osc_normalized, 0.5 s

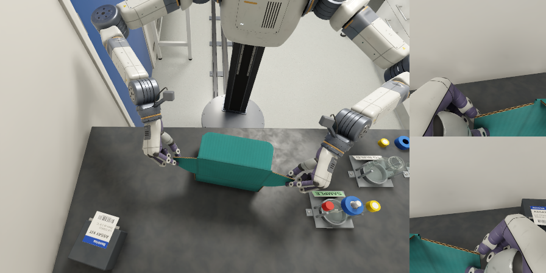R 655 -187 995, 17 63 -76, 98 -21 5, 0, tips 15 36 124, 17 55 126, 6 43 74, -10 40 66, -22 39 60. L 657 155 995, 16 -64 -75, -98 -20 -4, 0, tips 15 -39 125, 16 -55 126, 6 -44 74, -10 -40 66, -21 -39 60. Base. Camera 892 -65 1638, -46 -7 -89, -18 98 1

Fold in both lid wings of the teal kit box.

[-0.034, 0.006, -0.003, -0.006, 0.003, -0.073, 0.99, 0.011, 0.101, -0.037, 0.015, -0.107, -0.044, 0.000, 0.002, -0.014, 0.001, -0.005, -0.008, 0.005, 0.006, -0.013, -0.032, -0.009, 0.000, 0.003, 0.007, 0.079, 1.00, 0.026, -0.170, -0.091, 0.030, 0.151, -0.089, 0.000, 0.000, -0.024, 0.001, 0.000, -0.023, 0.003, -0.001, -0.017, 0.000, 0.000, 0.000]
